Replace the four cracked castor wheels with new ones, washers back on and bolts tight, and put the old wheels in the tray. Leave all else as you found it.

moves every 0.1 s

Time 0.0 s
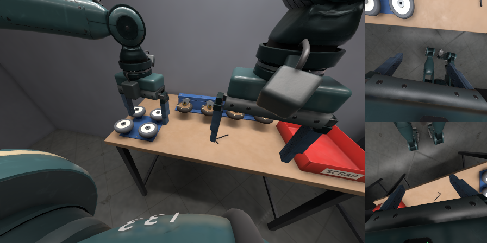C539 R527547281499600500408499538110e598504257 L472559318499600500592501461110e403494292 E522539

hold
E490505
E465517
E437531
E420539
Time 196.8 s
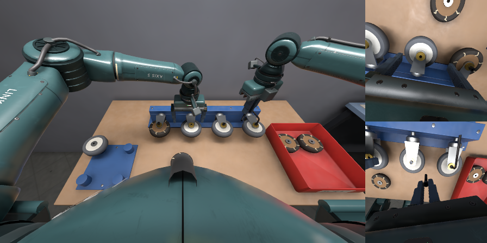C550 R558585327500600500595500532012e617530277 L503603332500600500400500502110e436530308 E500550

R454508505e473498530 L452487497
R454508506e471498529 L447494497
R454507505e470499527 L447496497
R455508505 L448497497
R455508505 L447497497
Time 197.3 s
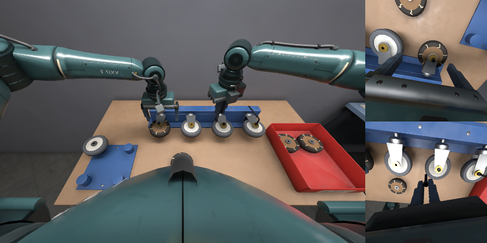C550 R533590330500600499595500532012e600530292 L474600330500600500400500502110e410526302 E500550

R455508505 L447496497
R455508505 L447496497
R454508505e461502518 L447496497
R457508505e462502515 L447496497
R474505503e477501508 L447496497
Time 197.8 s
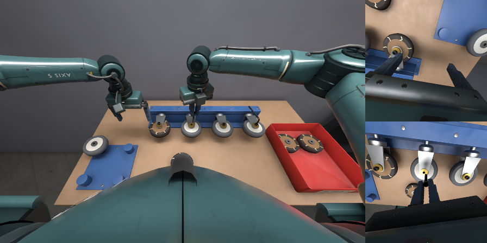C550 R509594333500600500595500532012e580533303 L445598329500600500400500502110e388526287 E500550

L447496496
L447495496
L447495497
R500500500 L446496498e479503467
L450497497501500500500e484502471
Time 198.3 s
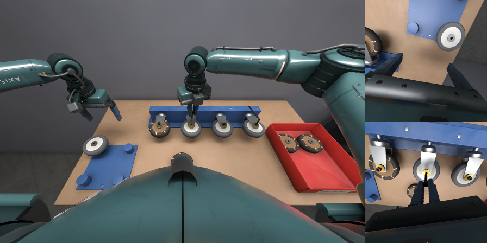C550 R508594333500600500595500532012e578532304 L416596327500600500400500502110e373528269 E500550

L470498498
hold
hold
hold
hold
hold
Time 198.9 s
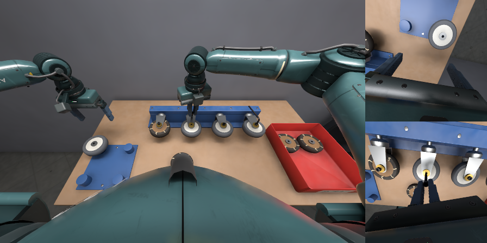C550 R508594333500600500595500532012e578532304 L411595327500600500400500502110e371529264 E500550

R501506500 L500500500
R501513500
R501512500
R500508500
R500506500
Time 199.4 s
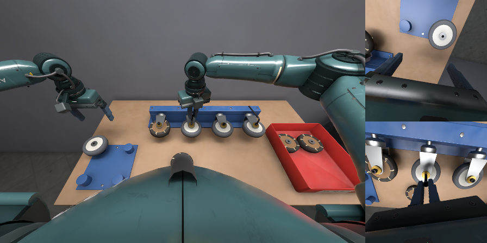C550 R509599333500600500595500532012e578535304 L411595327500600500400500502110e371529264 E500550

R500506500
R500506500
R500505500
R500503500
hold
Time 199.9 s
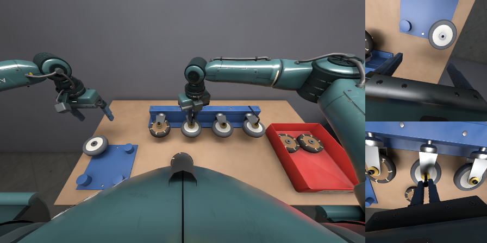C550 R509602333500600500595500532012e578536304 L411595327500600500400500502110e371529264 E500550

hold
hold
R500509500
R500517500
R500519500
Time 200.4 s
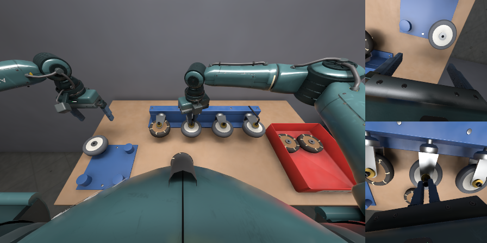C550 R509607333500600500595500532012e578539304 L411595327500600500400500502110e371529264 E500550

R500515500
R499511500
R500508500500504500500
R500504501500523500500
R500501500500544500500e500500500
